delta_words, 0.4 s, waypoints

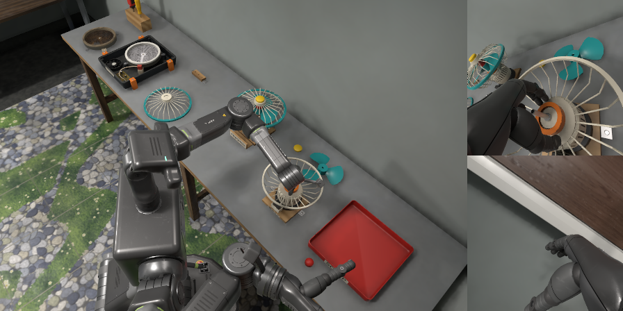R 226 622 160, 98 -12 16, 16 -2 -99, 96, tips 15 -12 123, 21 106 124, 4 106 125, -13 107 122, -28 104 102. L 244 1172 736, 1 100 -2, -24 -1 -97, 63, tips 15 -8 124, 23 -86 125, 7 -86 126, -10 -40 66, -21 -39 59. Base. Camera 1298, 1 80 60, 100 -1 0

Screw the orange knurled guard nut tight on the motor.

R near 1 tipaway 0t500500500 L right 1 up 2 ccw 42 close 12t500493500i500507500m500508500r500501498l500500500 B500500500
